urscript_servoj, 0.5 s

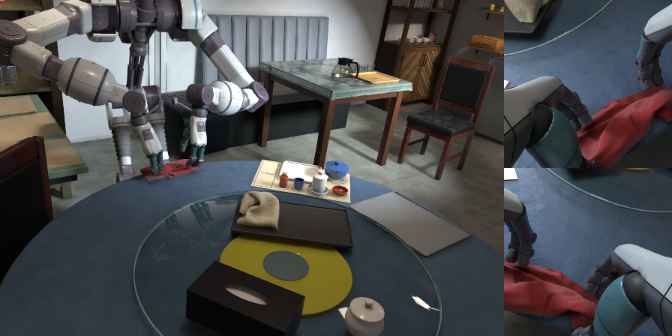R joints 105 51 -111 117 61 -56 77, 573 -128 58, -40 14 -91, 92 6 -39, 59, tips 21 18 153, 30 98 155, 6 98 154. L joints 58 34 -55 117 39 -93 70, 555 19 57, -37 -19 -91, -92 -5 39, 60, tips 21 -18 153, 30 -98 154, 6 -98 154. Torso joints 483. Base. Camera 2048 -608 794, -76 48 -43, 49 86 9
servoj([1.8260, 0.8826, -1.9290, 2.0334, 1.0618, -0.9847, 1.3395]) # right
rq_move(128) # right
set_thumb([0.021, 0.018, 0.153]) # right
set_index([0.030, 0.098, 0.155]) # right
set_middle([0.006, 0.098, 0.154]) # right
servoj([1.0069, 0.5852, -0.9654, 2.0492, 0.6868, -1.6189, 1.2233]) # left
rq_move(127) # left
set_thumb([0.021, -0.018, 0.153]) # left
set_index([0.030, -0.098, 0.154]) # left
set_middle([0.006, -0.098, 0.154]) # left
set_torso([0.483])
set_base([0.000, 0.000, 0.0000])

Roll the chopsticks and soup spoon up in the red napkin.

servoj([1.8110, 0.8790, -1.9319, 2.0277, 1.0442, -0.9763, 1.3466]) # right
rq_move(127) # right
servoj([1.0025, 0.5901, -0.9798, 2.0446, 0.6781, -1.6013, 1.2283]) # left
rq_move(126) # left
